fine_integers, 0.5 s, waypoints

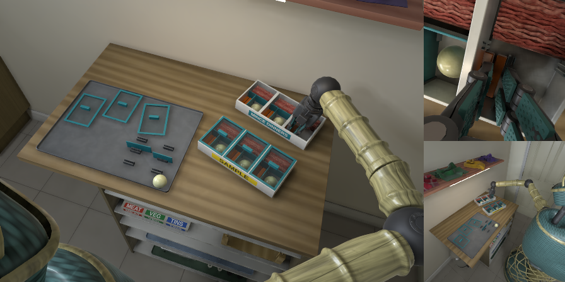R 809 -489 33, 8 16 -98, -48 -86 -18, 16. Base. Camera 43 -258 954, 58 5 -82, 16 -99 5
80905,-48867,3266,-28662,7491,-543,1596,0,0,0

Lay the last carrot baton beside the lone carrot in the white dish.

80566,-49030,6013,-28680,7498,-487,1582,2,0,-4
